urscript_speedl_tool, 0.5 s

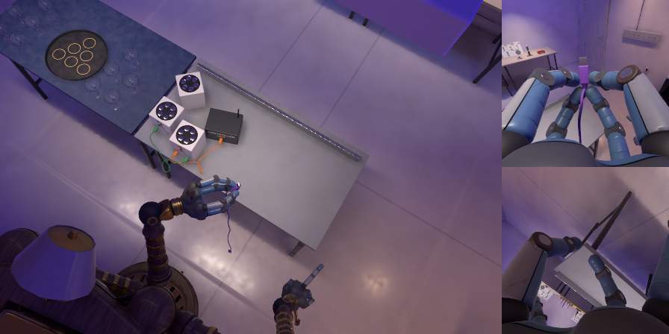R 348 1940 126, 47 82 32, -72 14 68, 24, tips 0 -22 178, 146 0 158, 0 22 179, -146 0 158. L 5 1308 405, 95 4 31, 24 -70 -67, 13, tips 0 20 177, 20 -4 177, -2 -13 174, -12 0 173. Base. Camera 2877, 5 93 35, 100 -5 0

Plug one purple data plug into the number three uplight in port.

speedl(in_tool([0.000, 0.000, 0.000, 0.00, 0.00, 0.00]), a=5) # right
rq_move(224) # right
set_thumb([0.000, 0.000, 0.000]) # right
set_index([0.000, 0.000, 0.000]) # right
set_middle([0.000, 0.000, 0.000]) # right
set_ring([0.000, 0.000, 0.000]) # right
speedl(in_tool([0.000, 0.000, 0.000, 0.00, 0.00, 0.00]), a=5) # left
rq_move(254) # left
set_thumb([0.000, 0.000, 0.000]) # left
set_index([0.000, 0.000, 0.000]) # left
set_middle([0.000, 0.000, 0.000]) # left
set_ring([0.000, 0.000, 0.000]) # left
set_base([0.000, 0.000, 0.000])
